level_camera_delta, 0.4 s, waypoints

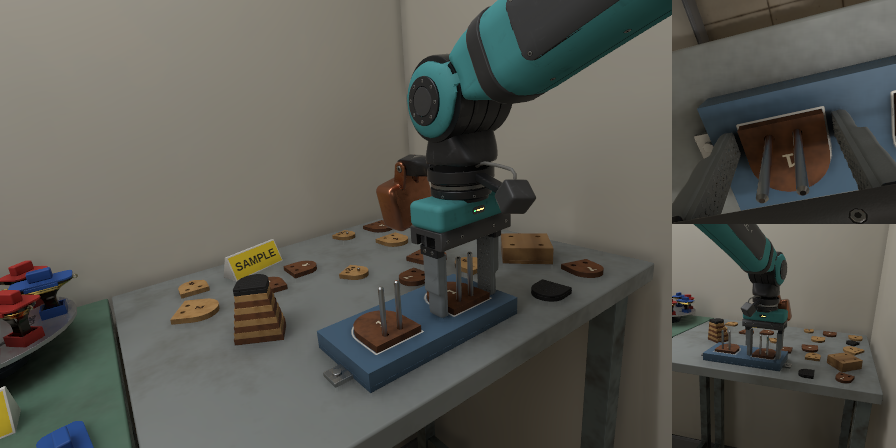R 126 228 439, 0 100 0, -85 0 -52, 71. Camera 263, -3 28 96, 99 11 0

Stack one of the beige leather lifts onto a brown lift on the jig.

R498486502500501500501
